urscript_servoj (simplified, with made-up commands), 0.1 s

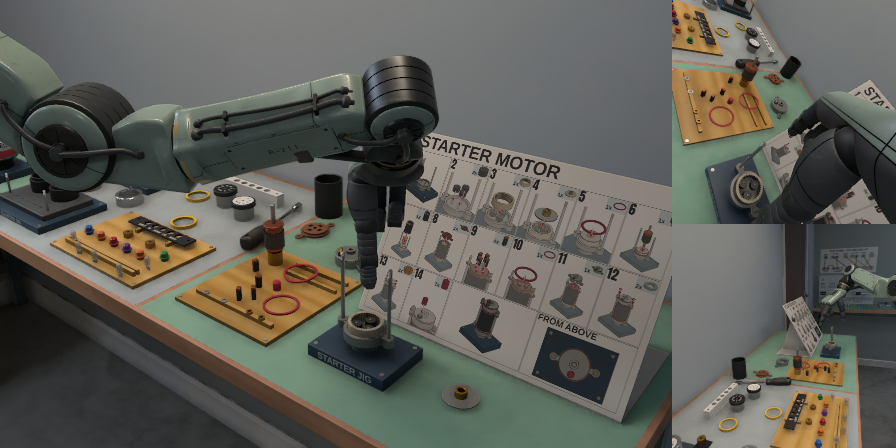R joints 1 49 56 39 -107 -86, 711 111 169, -2 0 -100, -11 99 0, 82, tips 20 -13 147, 20 125 148, 8 52 90, -13 49 79. Torso joints 733. Base. Camera 764 -689 580, -10 90 -42, 99 11 -1
servoj([0.0142, 0.8498, 0.9745, 0.6745, -1.8677, -1.5009])
rq_move(73)
set_thumb([0.020, -0.013, 0.147])
set_index([0.020, 0.125, 0.148])
set_middle([0.008, 0.052, 0.090])
set_ring([-0.013, 0.049, 0.079])
set_torso([0.733])
set_base([0.000, 0.000, 0.0000])

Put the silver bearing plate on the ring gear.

servoj([0.0155, 0.8482, 0.9775, 0.6744, -1.8617, -1.4907])
rq_move(95)
set_thumb([0.020, -0.005, 0.148])
set_index([0.020, 0.116, 0.150])
set_base([0.000, 0.000, -0.0005])
